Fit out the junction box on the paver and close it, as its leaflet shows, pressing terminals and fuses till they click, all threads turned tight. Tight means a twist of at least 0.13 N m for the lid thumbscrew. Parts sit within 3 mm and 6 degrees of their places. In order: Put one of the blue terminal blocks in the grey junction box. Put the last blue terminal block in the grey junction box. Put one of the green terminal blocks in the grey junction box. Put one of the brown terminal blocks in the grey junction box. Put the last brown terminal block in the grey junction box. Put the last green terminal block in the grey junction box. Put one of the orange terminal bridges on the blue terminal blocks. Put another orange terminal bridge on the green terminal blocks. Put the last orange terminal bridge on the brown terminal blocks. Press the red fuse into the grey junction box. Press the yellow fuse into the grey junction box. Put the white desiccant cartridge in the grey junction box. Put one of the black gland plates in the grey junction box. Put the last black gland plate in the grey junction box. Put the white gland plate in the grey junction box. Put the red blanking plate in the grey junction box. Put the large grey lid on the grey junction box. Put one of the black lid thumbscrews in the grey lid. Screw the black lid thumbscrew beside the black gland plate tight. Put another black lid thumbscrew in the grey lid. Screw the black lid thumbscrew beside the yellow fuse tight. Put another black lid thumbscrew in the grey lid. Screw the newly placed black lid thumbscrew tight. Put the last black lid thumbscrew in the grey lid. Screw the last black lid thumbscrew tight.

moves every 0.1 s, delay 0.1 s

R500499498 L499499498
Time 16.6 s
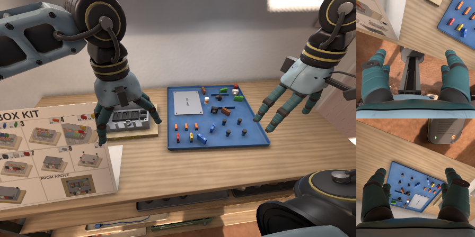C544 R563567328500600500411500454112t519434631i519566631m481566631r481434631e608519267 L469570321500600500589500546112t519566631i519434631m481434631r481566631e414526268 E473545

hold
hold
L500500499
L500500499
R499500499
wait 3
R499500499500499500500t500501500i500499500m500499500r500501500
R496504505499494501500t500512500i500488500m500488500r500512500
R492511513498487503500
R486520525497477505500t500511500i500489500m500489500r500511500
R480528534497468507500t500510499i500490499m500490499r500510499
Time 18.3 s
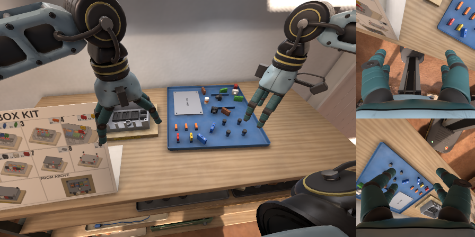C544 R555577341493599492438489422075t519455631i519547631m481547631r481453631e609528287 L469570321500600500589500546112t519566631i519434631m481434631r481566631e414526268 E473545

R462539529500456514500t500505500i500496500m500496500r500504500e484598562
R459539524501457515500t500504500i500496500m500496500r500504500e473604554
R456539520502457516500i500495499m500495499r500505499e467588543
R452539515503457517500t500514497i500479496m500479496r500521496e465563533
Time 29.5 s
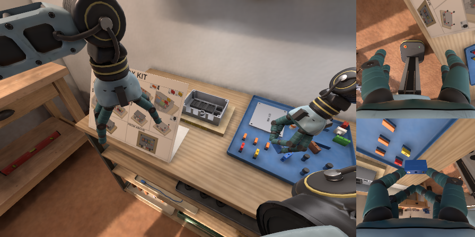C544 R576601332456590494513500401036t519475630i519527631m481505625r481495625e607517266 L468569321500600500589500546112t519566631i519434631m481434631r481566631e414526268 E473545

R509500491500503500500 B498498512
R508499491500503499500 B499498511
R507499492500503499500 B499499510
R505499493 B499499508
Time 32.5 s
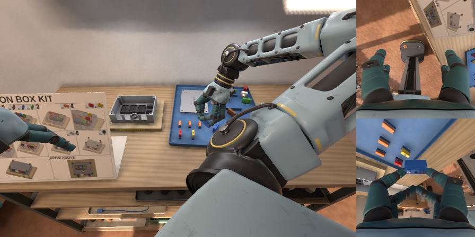C544 R521601358464590474558500418036t519475630i519527631m481505623r481495623e576516313 L428569293500600500551500586112t519566631i519434631m481434631r481566631e410526219 E441545

R458500520501509499500
R443501528501513499500m500476483r500524483
R431501534501516499500
R425501537501517500500m500475483r500525483
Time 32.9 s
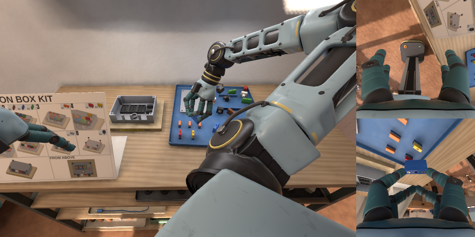C544 R508601364464591478550499413036t519474630i519527631m481505623r481495623e572516321 L428569293500600500551500586112t519566631i519434631m481434631r481566631e410526219 E441545

R422500538501518500500m500476483r500524483
R421500538501518501500m500475482r500525482
R420500539501518501500
R421500539501518502500
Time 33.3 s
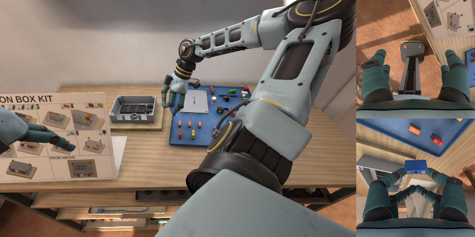C544 R485602376462591485534498406036t519474630i519527631m481505624r481495624e562520337 L428569293500600500551500586112t519566631i519434631m481434631r481566631e410526219 E441545

R422500540502519502500e448526539
R424501541502520503500e438515531
R425503539501519503500
R428506535501517504500
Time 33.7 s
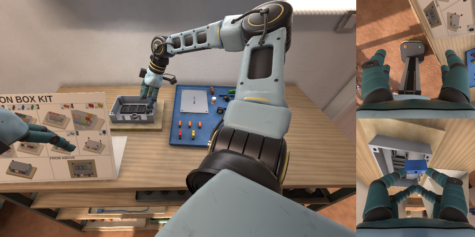C544 R461602389460591493516499401036t519474630i519527631m481505624r481495624e546528349 L428570292500600500551500586112t519566631i519434631m481434631r481566631e410525218 E441545

R441512526501513503500
R458516517501509503500
R476515508
R489510503501503502500
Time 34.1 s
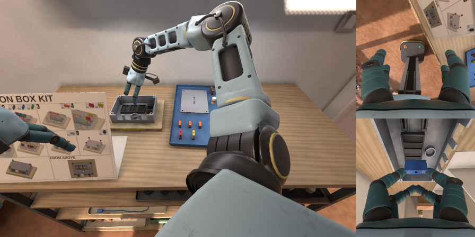C544 R444606398457590498502499400036t519474630i519527631m481505624r481495624e524530353 L429569292500600500551500586112t519566631i519434631m481434631r481566631e411525219 E441545

hold
hold
hold
hold
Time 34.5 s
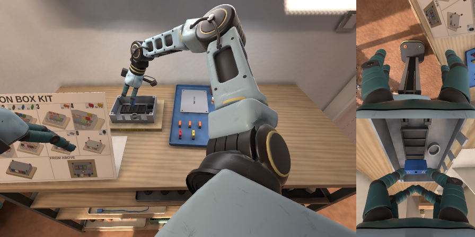C544 R442608398456590499501500400036t519474630i519527631m481505624r481495624e523531354 L429569292500600500551500586112t519566631i519434631m481434631r481566631e411525219 E441545

hold
hold
R500506500499500500500
R499513501
R498519501498500500500
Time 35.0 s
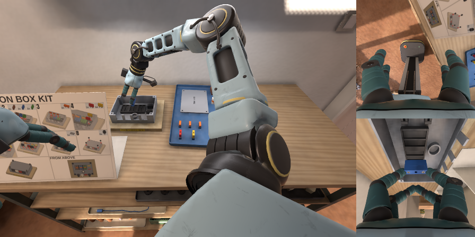C544 R442608399456590499501499400036t519474630i519527631m481505624r481495624e522532354 L429569292500600500551500586112t519566631i519434631m481434631r481566631e411525219 E441545

R499521500
R500519499
R501515498
R501509498
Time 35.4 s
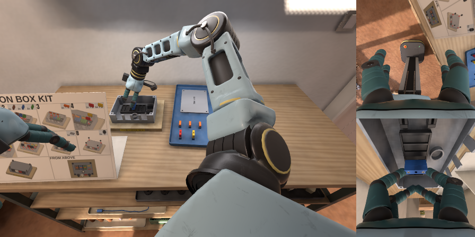C544 R442615399456590498501498400036t519474630i519527631m481505624r481495624e520535355 L429569292500600500551500586112t519566631i519434631m481434631r481566631e411525219 E441545

hold
hold
hold
R501502498
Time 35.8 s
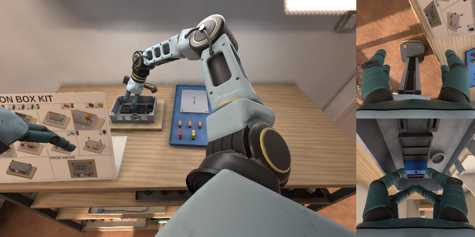C544 R442617399456590498501498400036t519475630i519527631m481505624r481495624e520535355 L429569292500600500551500586112t519566631i519434631m481434631r481566631e411525219 E441545

R501505498
R501508498
R501510499
R501510499500500500500
hold
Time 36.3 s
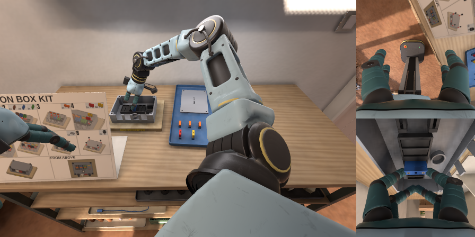C544 R441617400456590498501498400036t518474630i519527631m481505624r481495624e519536356 L429569293500600500551500586112t519566631i519434631m481434631r481566631e410526220 E441545

hold
R500508499t500536483i500449468m500474482r500526482
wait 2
R500503499
R500499499t501528489i500458479m500479486r500521486
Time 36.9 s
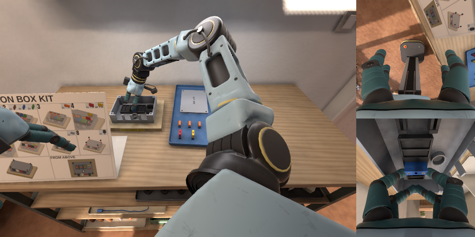C544 R441618400456590498501498400036t518475630i519527631m481505625r481495625e518536356 L428569293500600500551500586112t519566631i519434631m481434631r481566631e410526220 E441545

R500498499t500510497i500484496m500492496r500508496
Rt500499500i500501500m500501500r500499500
Rt500497500i500503500m500503500r500497500
Rt500495500i500504500m500505500r500495500
